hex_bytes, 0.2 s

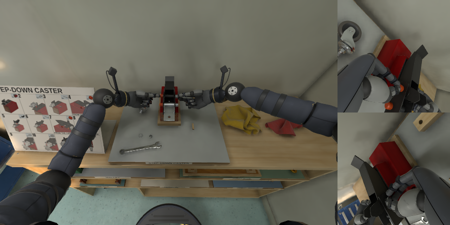R 54 429 457, -100 1 2, 2 86 50, 2, tips 15 38 124, 23 56 125, 6 54 123, -10 40 66, -21 39 60. L -52 428 459, 99 8 8, 11 -70 -70, 0, tips 14 -41 124, 18 -51 125, 7 -44 71, -10 -40 63, -21 -39 57. Base. Head 0 50. Camera 606, 0 77 64, 100 0 0

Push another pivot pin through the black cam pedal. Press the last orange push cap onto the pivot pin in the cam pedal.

80080B853800800800F1A8008008008008008008008008008008008008008008007F780B84C800800800FFF7FA7E27F080481D7F28008007F08007F47FD8097F27EE800800800800800
